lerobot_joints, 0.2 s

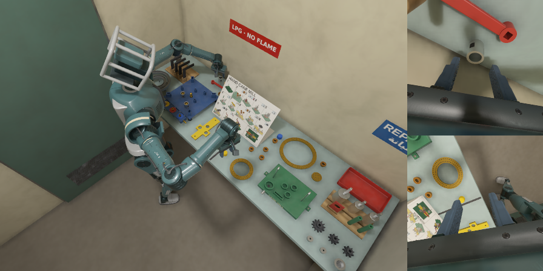R joints 119 71 -102 102 -78 103 103, 415 -379 1173, 0 0 -100, -94 -33 0, 46. L joints 87 40 -117 53 -95 58 -109, 615 443 917, 21 27 -94, -77 63 1, 52. Torso joints 479. Base. Camera 201 -904 2153, 11 55 -83, 98 -22 -2
{"right_j1.pos": 119.1, "right_j2.pos": 71.0, "right_j3.pos": -101.9, "right_j4.pos": 102.4, "right_j5.pos": -77.7, "right_j6.pos": 103.1, "right_j7.pos": 102.7, "right_grip.pos": 42, "left_j1.pos": 86.8, "left_j2.pos": 40.2, "left_j3.pos": -117.0, "left_j4.pos": 53.3, "left_j5.pos": -94.7, "left_j6.pos": 58.0, "left_j7.pos": -109.2, "left_grip.pos": 47, "t1.pos": 479.1, "forward.pos": 0.0, "left.pos": 0.0, "turn_left.pos": 0.0}

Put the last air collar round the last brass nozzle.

{"right_j1.pos": 119.1, "right_j2.pos": 71.0, "right_j3.pos": -101.9, "right_j4.pos": 102.4, "right_j5.pos": -77.7, "right_j6.pos": 103.1, "right_j7.pos": 102.7, "right_grip.pos": 42, "left_j1.pos": 86.1, "left_j2.pos": 39.8, "left_j3.pos": -116.6, "left_j4.pos": 51.8, "left_j5.pos": -94.4, "left_j6.pos": 56.5, "left_j7.pos": -112.0, "left_grip.pos": 47, "t1.pos": 479.1, "forward.pos": 0.0, "left.pos": -0.1, "turn_left.pos": 0.0}
